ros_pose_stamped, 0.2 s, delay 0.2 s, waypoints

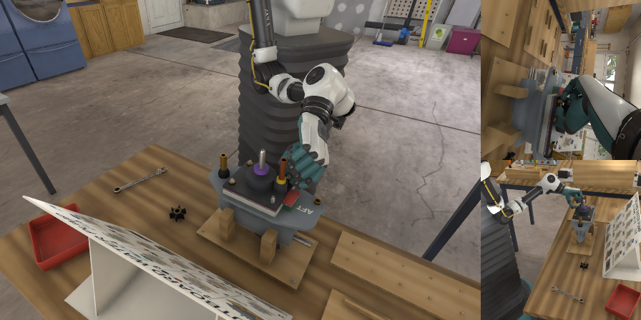R 469 -344 197, -8 -71 -70, 99 -11 -1, 7, tips 17 30 107, 18 62 107, 6 43 70, -9 40 62, -21 39 55. Base. Camera 797 -609 562, -71 35 -61, 44 90 1
pose: {position: {x: 0.4687, y: -0.3436, z: 0.1971}, orientation: {x: 0.685, y: 0.617, z: -0.291, w: 0.257}}
gripper: {position: 0.0072}
thumb: {thumb_x: 0.0172, thumb_y: 0.0304, thumb_z: 0.1071}
index: {index_x: 0.0179, index_y: 0.0619, index_z: 0.1074}
middle: {middle_x: 0.0061, middle_y: 0.0432, middle_z: 0.0700}
ring: {ring_x: -0.0092, ring_y: 0.0401, ring_z: 0.0618}
little: {little_x: -0.0212, little_y: 0.0393, little_z: 0.0555}
base: {forward: 0.0000, left: 0.0000, turn_left: 0.000}

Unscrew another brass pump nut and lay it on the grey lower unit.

pose: {position: {x: 0.4683, y: -0.3439, z: 0.1981}, orientation: {x: 0.783, y: 0.484, z: -0.335, w: 0.203}}
gripper: {position: 0.0000}
thumb: {thumb_x: 0.0171, thumb_y: 0.0342, thumb_z: 0.1063}
index: {index_x: 0.0179, index_y: 0.0567, index_z: 0.1076}
middle: {middle_x: 0.0061, middle_y: 0.0433, middle_z: 0.0740}
ring: {ring_x: -0.0102, ring_y: 0.0401, ring_z: 0.0657}
little: {little_x: -0.0212, little_y: 0.0393, little_z: 0.0594}
base: {forward: 0.0001, left: 0.0000, turn_left: 0.000}
